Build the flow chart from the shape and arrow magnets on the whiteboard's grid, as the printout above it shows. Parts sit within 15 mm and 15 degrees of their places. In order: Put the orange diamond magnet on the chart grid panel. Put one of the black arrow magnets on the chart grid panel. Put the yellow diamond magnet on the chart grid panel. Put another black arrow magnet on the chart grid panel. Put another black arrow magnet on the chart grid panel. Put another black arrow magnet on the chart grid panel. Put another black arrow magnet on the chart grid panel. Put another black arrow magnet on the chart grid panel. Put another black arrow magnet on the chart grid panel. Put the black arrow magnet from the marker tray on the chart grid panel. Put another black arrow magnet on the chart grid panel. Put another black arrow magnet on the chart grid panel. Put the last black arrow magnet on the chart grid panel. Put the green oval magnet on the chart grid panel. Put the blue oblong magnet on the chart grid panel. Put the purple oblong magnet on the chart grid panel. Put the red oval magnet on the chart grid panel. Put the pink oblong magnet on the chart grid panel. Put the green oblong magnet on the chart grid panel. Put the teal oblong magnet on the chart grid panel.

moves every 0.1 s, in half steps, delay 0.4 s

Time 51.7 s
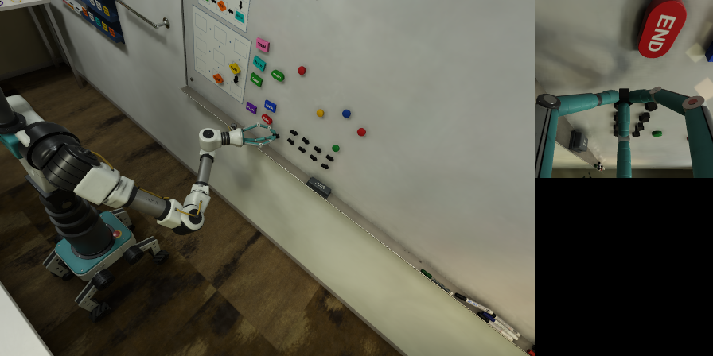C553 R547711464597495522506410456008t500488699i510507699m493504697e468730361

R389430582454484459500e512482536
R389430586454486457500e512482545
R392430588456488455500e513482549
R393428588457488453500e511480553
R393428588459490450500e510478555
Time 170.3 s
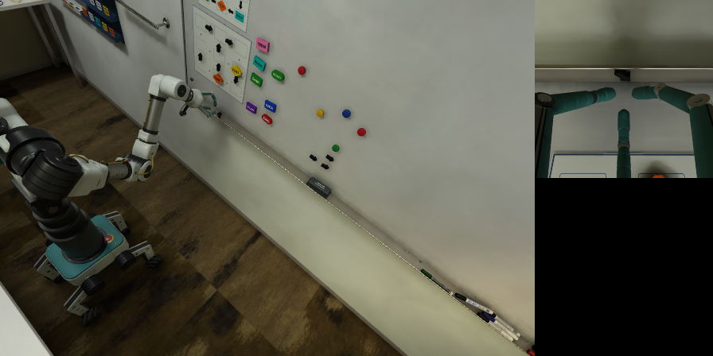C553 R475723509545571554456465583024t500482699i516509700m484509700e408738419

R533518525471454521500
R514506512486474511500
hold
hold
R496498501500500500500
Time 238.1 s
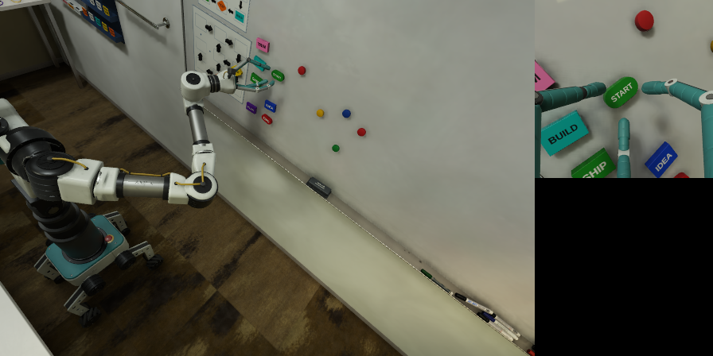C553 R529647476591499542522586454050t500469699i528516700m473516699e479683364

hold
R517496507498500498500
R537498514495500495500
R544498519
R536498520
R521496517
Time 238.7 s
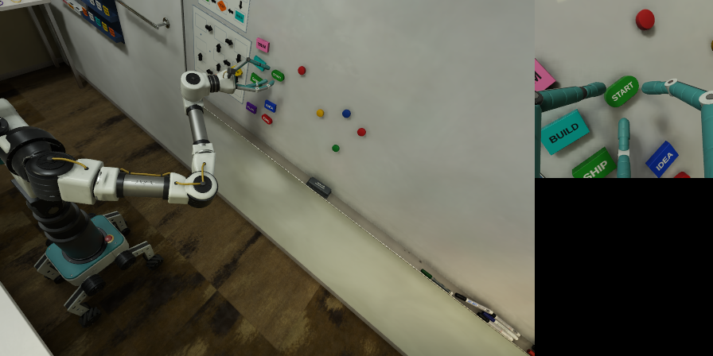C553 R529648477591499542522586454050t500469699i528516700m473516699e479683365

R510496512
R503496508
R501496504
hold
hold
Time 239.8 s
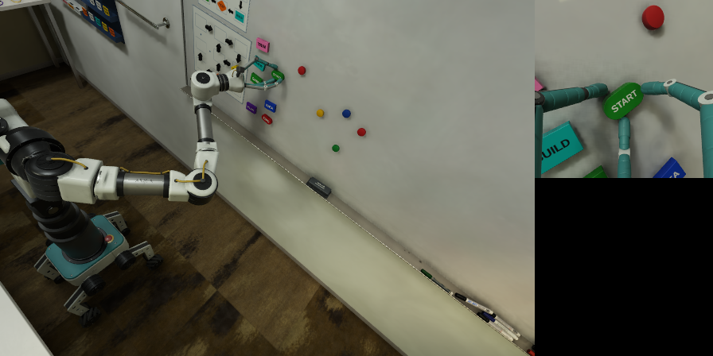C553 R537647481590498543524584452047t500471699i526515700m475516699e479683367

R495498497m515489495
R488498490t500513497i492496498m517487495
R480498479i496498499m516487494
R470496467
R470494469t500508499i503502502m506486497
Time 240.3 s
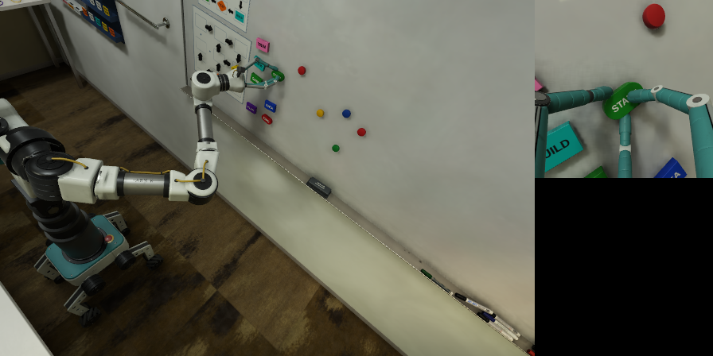C553 R537647481590498543524584452023t500478698i508504695m481513699e479683367

R478496479t500508498m506485497
Rm506485497
hold
Rt500506498i505503501m504490497
hold
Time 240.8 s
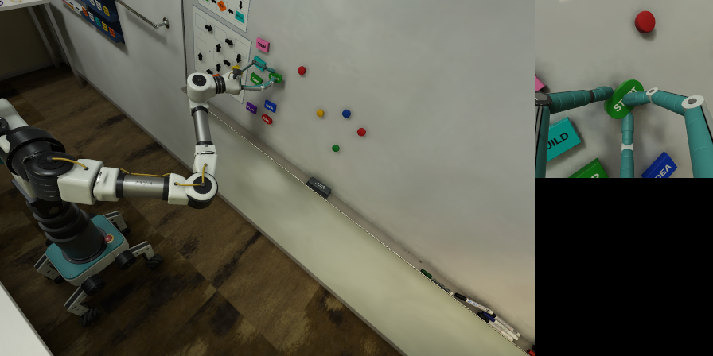C553 R534647477590498543524584452021t500478699i506503695m483515699e480683364

R492496501
R472496513t500506499m506491498
R444494530
R409494559
R380492582502500502500e484498604
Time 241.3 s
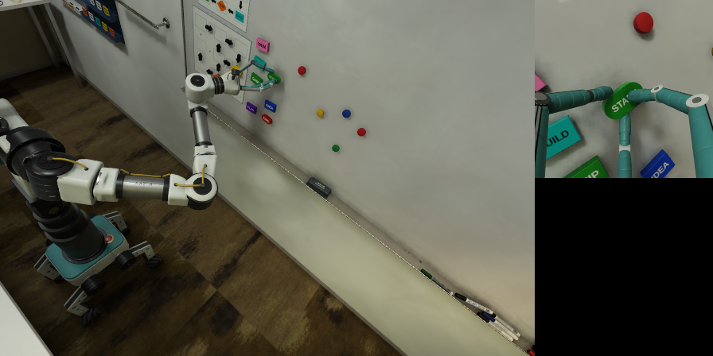C553 R533648476590498543524584452026t500478699i511507697m480513699e480683363

R363492599
R358490608
R359492612
R361492614500500502500
R361492614
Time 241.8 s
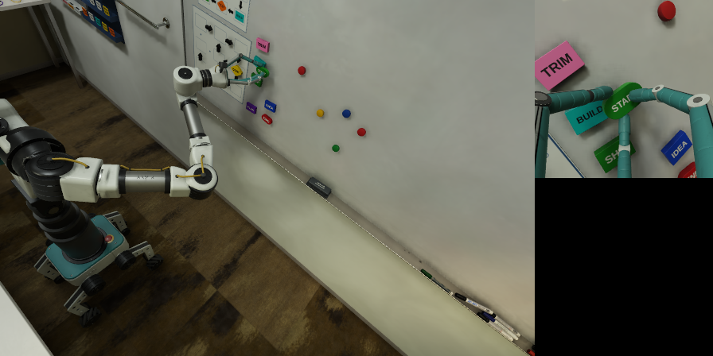C553 R519647485590498543524585453027t500478699i512507697m480513700e478683373

R361492614502500502500
R361492614
R363492613502500502500
R363492613
R366492615502498502500
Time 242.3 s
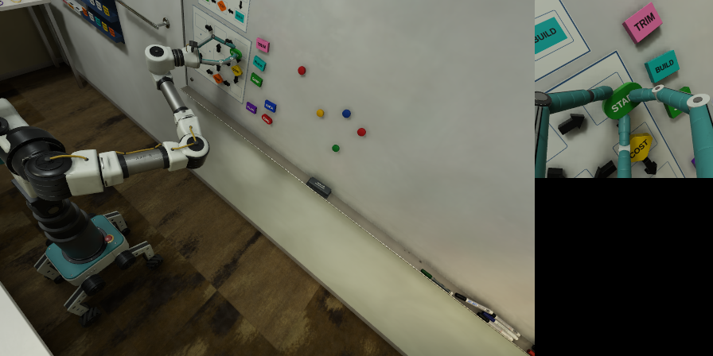C553 R494646505590499543523585453027t500478699i512507697m480513700e468681402

R378494615
R393492610
R417494594
R440494575
R471496554500494502500
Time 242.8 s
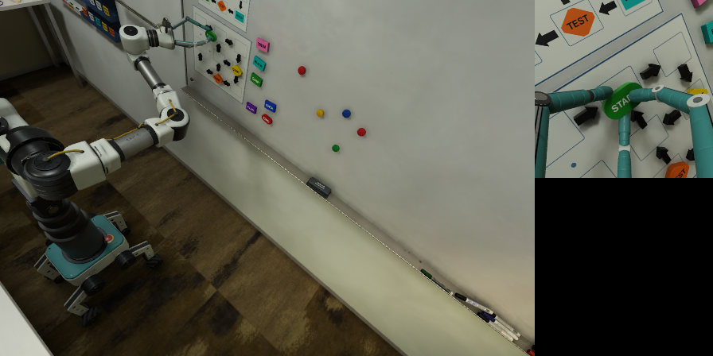C553 R464645531591500542522586454027t500478699i512507697m480513700e448677428

R501498538500490502500
R516496524500482500500
R519496513500476500500t500504499m506493498
R513498506500474500500t500501499m502498499
R505500503500476500500t500499500m499500500
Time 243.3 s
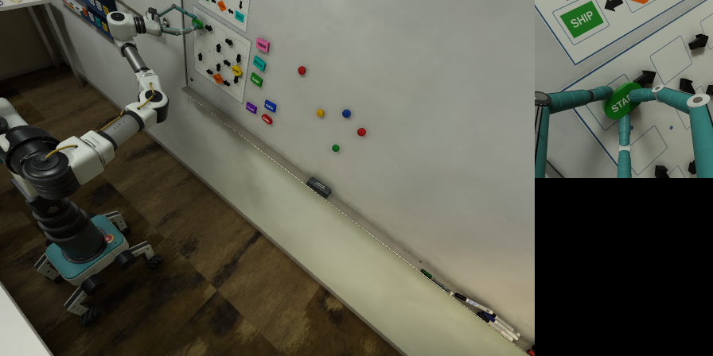C553 R450645548590500543522586455027t500478699i512507697m480513700e428673441

R495500505500480500500t500499500i501501500m499501500
R488502510500480500500t500498500i502501500m498500500
R479502518500480500500t500498500i502501500m497501500
R472502523500478500500t500495500i506503501m495502500
R475500521500480500500t500493500i512507502m494503500
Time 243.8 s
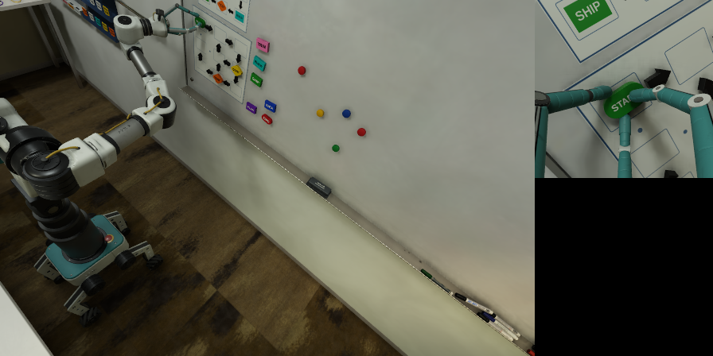C553 R453644551583500556528587458029t500477699i512507696m479514700e435674437

R482498513500482500500i513508503m496501500
Ri510506502
Ri507504503
R500500502i506503502
hold
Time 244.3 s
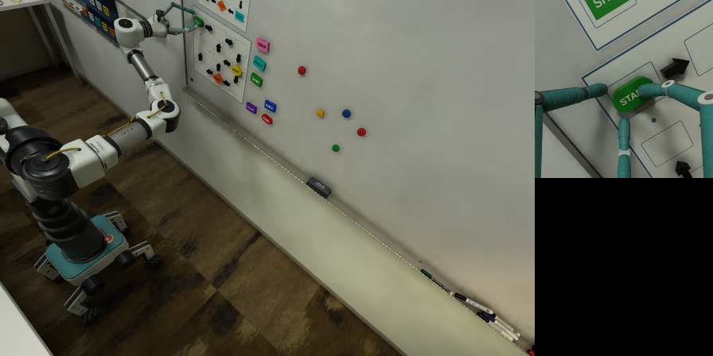C553 R448645554574500567533587463048t500469699i525514698m472517700e439676435

Ri502501502
Ri501500502
Ri499499501
hold
R505500505500498500500i498498501
R507500507i497498501
R508498511
R510496512i496497500
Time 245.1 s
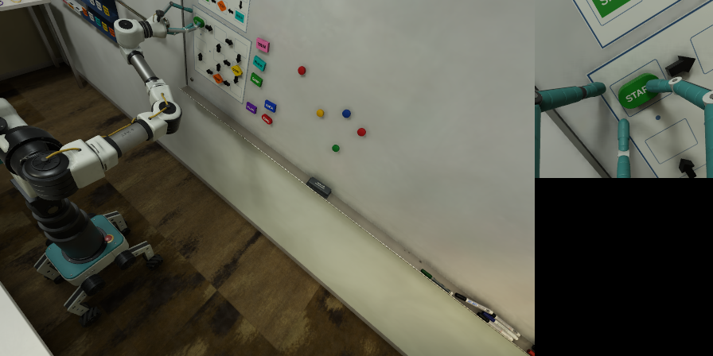C553 R447645555572500569534587464055t500468699i532519700m472516700e440676433

R471472471i496496500e502508498
R402430391e502504498
R357404322500498498500t500498500i499497500e502496500
R407434313500504498500i501501500e525504479
R503496353499510496500
R593552403497516496500
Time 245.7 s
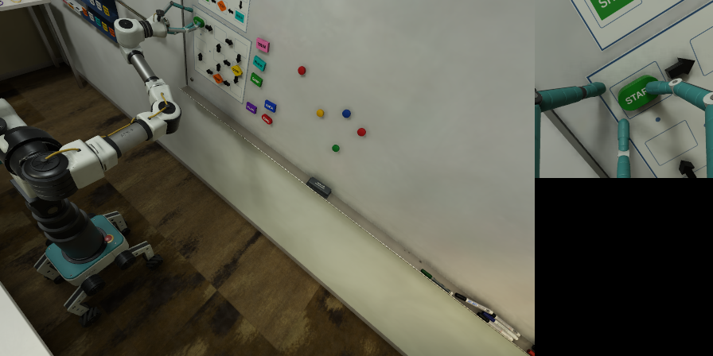C553 R447644554572500569534587464053t500468699i529518700m472516700e440676434

R626572421497516496500
R631572424499516496500
R629572425499516496500
R630572429499516496500
R628574429497514496500
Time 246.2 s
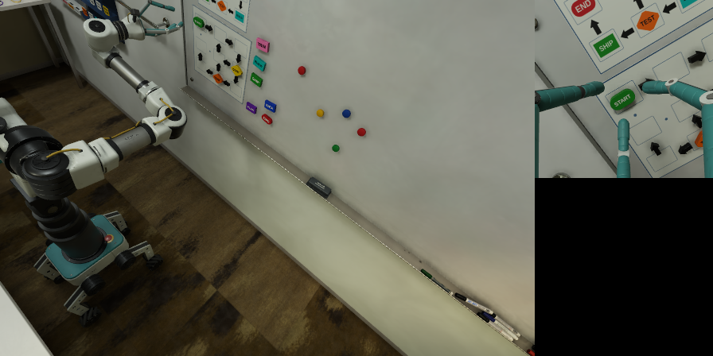C553 R438636525574499568535586463053t500466699i528516700m472516700e447679428

R628572429497514496500
R627572427497514496500
R630572429497516496500
R630572429497516496500
R630572429497514496500
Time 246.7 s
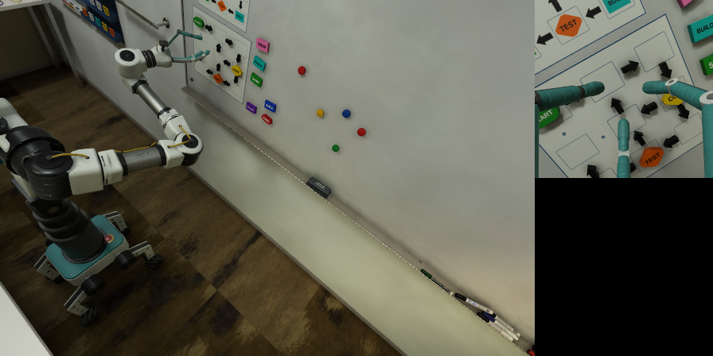C553 R465651510580498559533585459053t500466699i528516700m472516700e463690407

R630572429497514496500
R630572429497514496500
R628572429498514498500
R620568434498514498500
R609560440498512498500
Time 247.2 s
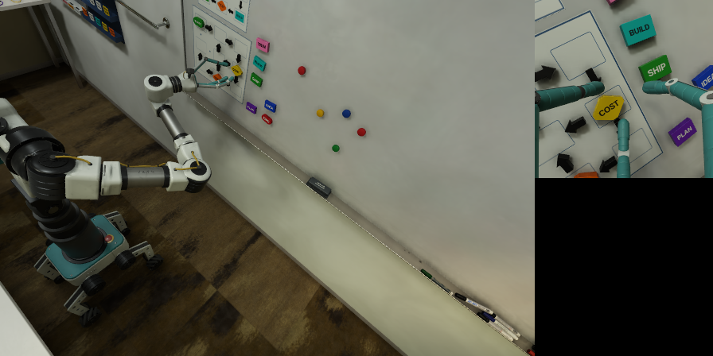C553 R493666496586497551530583454053t500466699i528516700m472516700e472697384

R587548450500510498500
R564534462500508498500
R537518477
hold
hold
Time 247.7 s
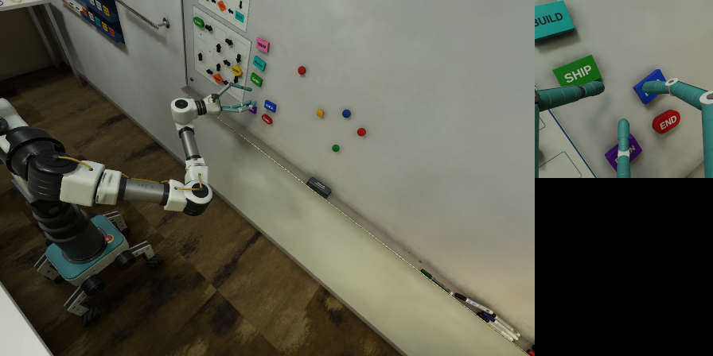C553 R519681482590496543527582450053t500466699i528516700m472516700e475700365

hold
R500498502
R518498509498500498500
R537496516495500497500
R542496521
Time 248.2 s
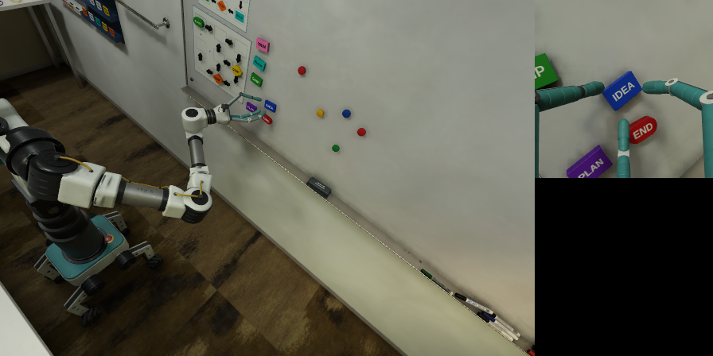C553 R528686477592496540526582449053t500466699i528516700m472516700e475701360

R536496520497500496500
R521496517
R510496512
R504496510
hold
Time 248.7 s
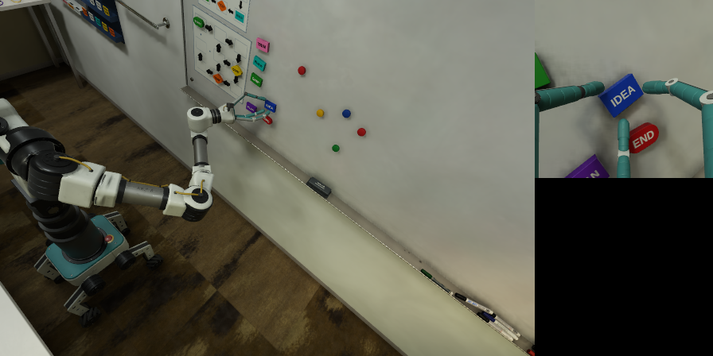C553 R534686479592495539527581447053t500466699i528516700m472516700e475700362

Rm499500500
Rm498500500
Rt500504501i495497500m505496500
Rt500510501i490494500m509494500
R500498502t500506501i499499500m504497500
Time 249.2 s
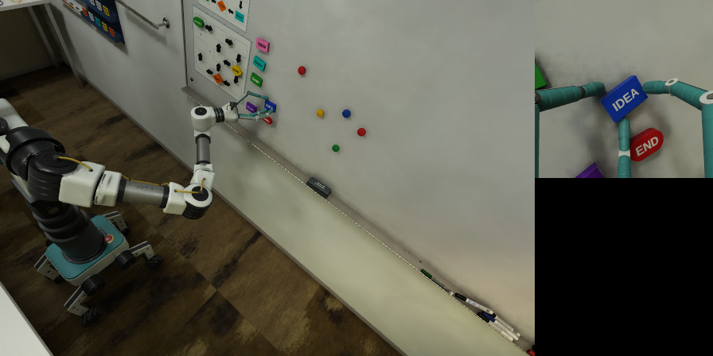C553 R536686481592494539528580447052t500467699i528516700m473517699e475700364

Rt500502499i495497498m506496498
Rt500506497i489494496m512492496
Rt500510496i484491494m516490494
R495496495i489494496
R488496488t500512497i492496498m517488495
R480496477i496498500m516487495
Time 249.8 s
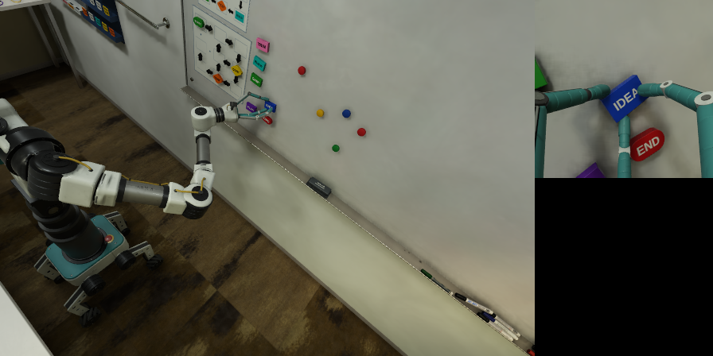C553 R536686482592494540528580447038t500474699i521512699m478514699e475700364

R470496469t500510498i500500501m509485497
R471496471t500508499i504502502m503485498
hold
Rt500507499i505503502m503488498
Rt500506499i505503502m503491498
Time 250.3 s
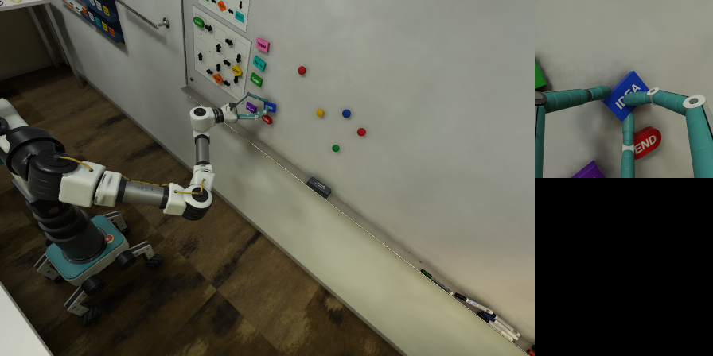C553 R535686480592495540528580447022t500476698i505503694m484516698e475700362

R496498499
hold
R492494501
R478484512
R454470526502500502500e502494532
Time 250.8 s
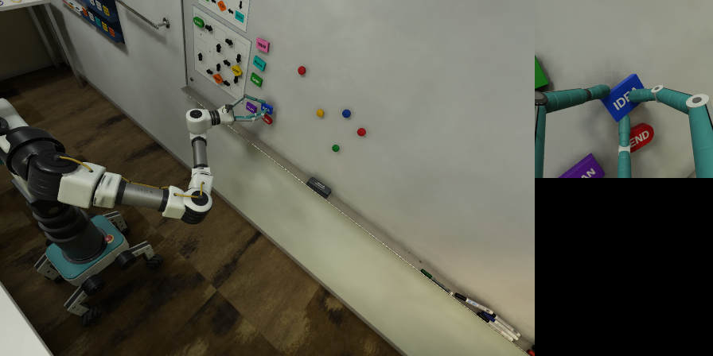C553 R532686477592495540528580447030t500474699i512507697m478513700e476700359

R421452548503500504500
R396436567505500503500
R383426583505500503500
R380422590505500505500
R382420594
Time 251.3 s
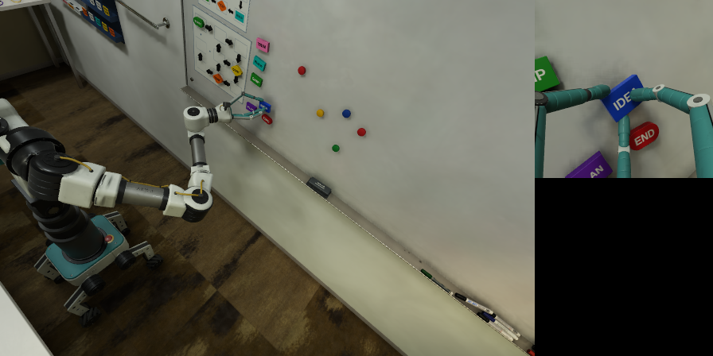C553 R528684479592495540527581448031t500475699i513508698m478513700e476700361

R385420595503500506500
R385420595505500503500
R385420595505500505500
R385422597505500505500
R387422599
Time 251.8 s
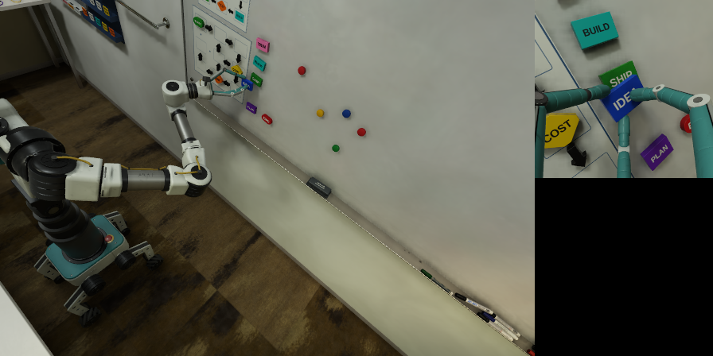C553 R508671493592497539525583450031t500475699i513508698m478513700e472698384

R397426597505500503500
R411430593505498503500
R429442579
R451456565
R478472549502494502500
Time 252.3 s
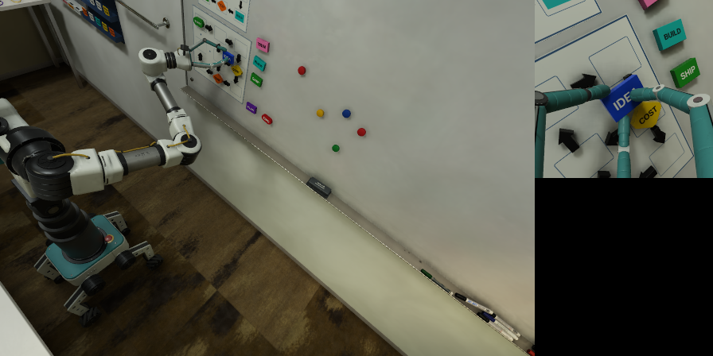C553 R483654515592499539521585452031t500475699i513508698m478513700e459691412

R504486536500488502500
R518494523500478502500
R520498513500470500500t500504499m505494498e547508453
R513498506500470500500t500501500m502498500
R507500503500474498500t500499500m499500500
